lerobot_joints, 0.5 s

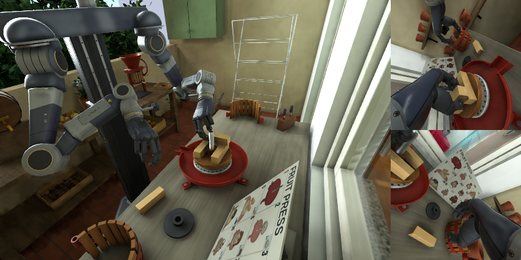R joints 38 35 -100 121 -19 -109 53, 403 -119 181, 19 -36 -91, 98 0 20, 41, tips 15 19 124, 24 75 125, 6 75 125, -10 40 66, -22 39 60. L joints 79 29 -87 111 59 -66 -65, 447 131 161, 43 -5 -90, -21 96 -16, 23, tips 15 -26 124, 24 -64 125, 7 -65 125, -10 -42 56, -22 -42 51. Torso joints 660. Base. Camera 841 -332 563, -60 60 -53, 74 66 -8
{"right_j1.pos": 38.0, "right_j2.pos": 35.2, "right_j3.pos": -100.2, "right_j4.pos": 121.2, "right_j5.pos": -19.1, "right_j6.pos": -109.1, "right_j7.pos": 53.3, "right_grip.pos": 43, "right_thumb_x.pos": 15.0, "right_thumb_y.pos": 18.8, "right_thumb_z.pos": 124.2, "right_index_x.pos": 23.8, "right_index_y.pos": 74.6, "right_index_z.pos": 125.3, "right_middle_x.pos": 6.3, "right_middle_y.pos": 75.0, "right_middle_z.pos": 125.3, "right_ring_x.pos": -9.9, "right_ring_y.pos": 40.1, "right_ring_z.pos": 66.2, "right_little_x.pos": -21.5, "right_little_y.pos": 38.8, "right_little_z.pos": 59.7, "left_j1.pos": 78.6, "left_j2.pos": 29.4, "left_j3.pos": -87.1, "left_j4.pos": 111.5, "left_j5.pos": 58.9, "left_j6.pos": -66.3, "left_j7.pos": -65.0, "left_grip.pos": 24, "left_thumb_x.pos": 15.3, "left_thumb_y.pos": -25.7, "left_thumb_z.pos": 124.1, "left_index_x.pos": 24.2, "left_index_y.pos": -63.6, "left_index_z.pos": 125.2, "left_middle_x.pos": 6.6, "left_middle_y.pos": -64.7, "left_middle_z.pos": 125.3, "left_ring_x.pos": -10.4, "left_ring_y.pos": -42.4, "left_ring_z.pos": 56.1, "left_little_x.pos": -21.9, "left_little_y.pos": -41.9, "left_little_z.pos": 51.3, "t1.pos": 660.0, "forward.pos": 0.0, "left.pos": 0.0, "turn_left.pos": 0.0}

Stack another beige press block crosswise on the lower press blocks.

{"right_j1.pos": 48.0, "right_j2.pos": 33.7, "right_j3.pos": -117.1, "right_j4.pos": 110.2, "right_j5.pos": -23.3, "right_j6.pos": -96.7, "right_j7.pos": 65.3, "right_grip.pos": 45, "right_thumb_x.pos": 15.1, "right_thumb_y.pos": 17.7, "right_thumb_z.pos": 124.2, "right_index_x.pos": 23.8, "right_index_y.pos": 75.5, "right_index_z.pos": 125.3, "right_middle_x.pos": 6.3, "right_middle_y.pos": 75.9, "right_middle_z.pos": 125.3, "right_ring_x.pos": -10.1, "right_ring_y.pos": 39.7, "right_ring_z.pos": 66.1, "right_little_x.pos": -21.3, "right_little_y.pos": 38.7, "right_little_z.pos": 59.8, "left_j1.pos": 78.3, "left_j2.pos": 29.6, "left_j3.pos": -86.9, "left_j4.pos": 111.5, "left_j5.pos": 58.9, "left_j6.pos": -66.5, "left_j7.pos": -64.8, "left_grip.pos": 37, "left_thumb_x.pos": 15.0, "left_thumb_y.pos": -19.9, "left_thumb_z.pos": 124.3, "left_index_x.pos": 24.3, "left_index_y.pos": -70.6, "left_index_z.pos": 125.2, "left_middle_x.pos": 6.6, "left_middle_y.pos": -71.2, "left_middle_z.pos": 125.5, "left_ring_x.pos": -10.3, "left_ring_y.pos": -41.0, "left_ring_z.pos": 58.2, "left_little_x.pos": -21.2, "left_little_y.pos": -41.1, "left_little_z.pos": 52.0, "t1.pos": 660.5, "forward.pos": 0.0, "left.pos": 0.0, "turn_left.pos": 0.0}
